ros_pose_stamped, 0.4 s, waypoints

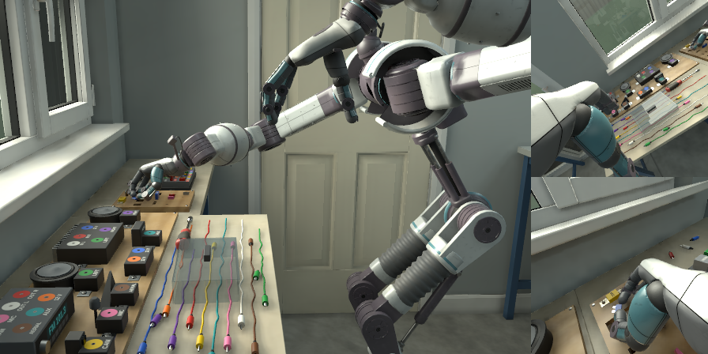R 849 -5 28, 47 50 -73, 71 -71 -3, 4, tips 24 40 133, 27 73 136, 9 54 87. L 362 582 369, 0 0 -100, -100 0 0, 119, tips 22 14 152, 30 -130 154, 6 -130 154. Base. Camera 445 1503 487, 0 -97 -25, -100 0 0
right_pose: {position: {x: 0.8488, y: -0.0052, z: 0.0278}, orientation: {x: -0.860, y: -0.351, z: -0.336, w: 0.156}}
right_gripper: {position: 0.0036}
right_thumb: {thumb_x: 0.0245, thumb_y: 0.0398, thumb_z: 0.1331}
right_index: {index_x: 0.0272, index_y: 0.0735, index_z: 0.1355}
right_middle: {middle_x: 0.0086, middle_y: 0.0541, middle_z: 0.0866}
left_pose: {position: {x: 0.3620, y: 0.5818, z: 0.3693}, orientation: {x: 0.706, y: -0.709, z: 0.001, w: 0.002}}
left_gripper: {position: 0.1190}
left_thumb: {thumb_x: 0.0215, thumb_y: 0.0136, thumb_z: 0.1519}
left_index: {index_x: 0.0299, index_y: -0.1297, index_z: 0.1536}
left_middle: {middle_x: 0.0058, middle_y: -0.1302, middle_z: 0.1545}
base: {forward: 0.0000, left: 0.0000, turn_left: 0.000}

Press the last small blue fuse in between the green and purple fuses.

right_pose: {position: {x: 0.8489, y: -0.0053, z: 0.0325}, orientation: {x: -0.860, y: -0.351, z: -0.336, w: 0.156}}
right_gripper: {position: 0.0006}
right_thumb: {thumb_x: 0.0245, thumb_y: 0.0417, thumb_z: 0.1319}
right_index: {index_x: 0.0271, index_y: 0.0711, index_z: 0.1344}
right_middle: {middle_x: 0.0087, middle_y: 0.0551, middle_z: 0.0839}
left_pose: {position: {x: 0.3619, y: 0.5819, z: 0.3693}, orientation: {x: 0.706, y: -0.709, z: 0.001, w: 0.002}}
base: {forward: -0.0001, left: -0.0002, turn_left: 0.000}
